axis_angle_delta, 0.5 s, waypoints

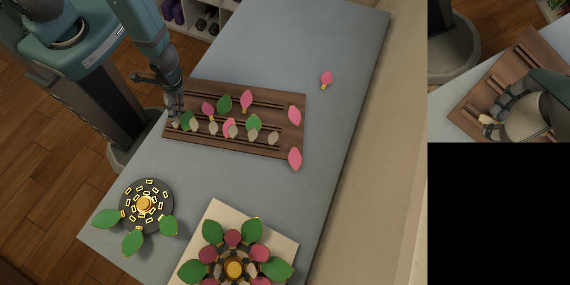R 389 -19 80, 16 -58 -80, -21 77 -60, 16, tips 15 31 125, 21 62 125, 4 62 125. Base. Camera 701 -266 710, -21 32 -92, 89 46 -4

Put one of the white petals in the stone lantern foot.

position: 0.0 0.0 0.0; gripper: 0.0; thumb: 0.0 1.1 0.0; index: 0.0 -1.0 0.0; middle: 0.0 -1.0 0.0
base: 0.0 0.0 0.0
